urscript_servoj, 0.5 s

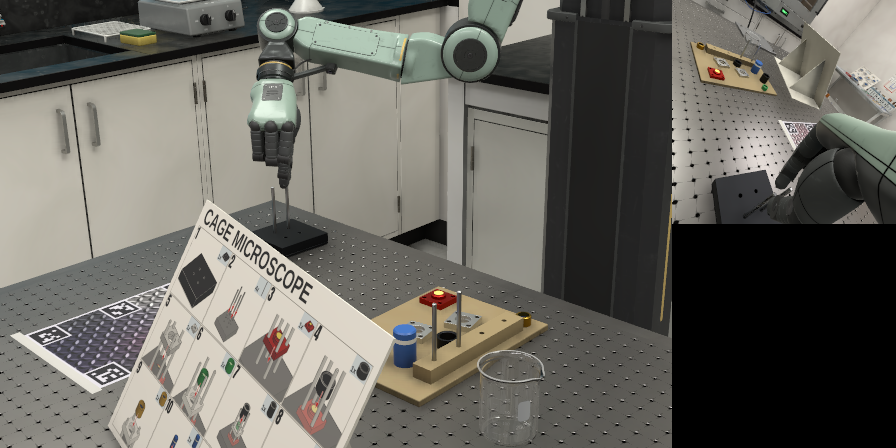R joints 52 15 86 43 -101 -86, 469 -274 120, 7 6 -100, 74 67 9, 3, tips 19 40 149, 21 71 151, 8 54 77, -13 51 68. Torso joints 767. Camera 1519 1018 660, -63 -69 -36, -73 68 -3
servoj([0.9130, 0.2628, 1.5056, 0.7470, -1.7677, -1.4981])
rq_move(247)
set_thumb([0.019, 0.040, 0.149])
set_index([0.021, 0.071, 0.151])
set_middle([0.008, 0.054, 0.077])
set_ring([-0.013, 0.051, 0.068])
set_torso([0.767])

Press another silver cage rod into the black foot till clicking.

servoj([0.7881, 0.2675, 1.5779, 0.5638, -1.7834, -1.3854])
set_middle([0.008, 0.052, 0.087])
set_ring([-0.013, 0.049, 0.079])
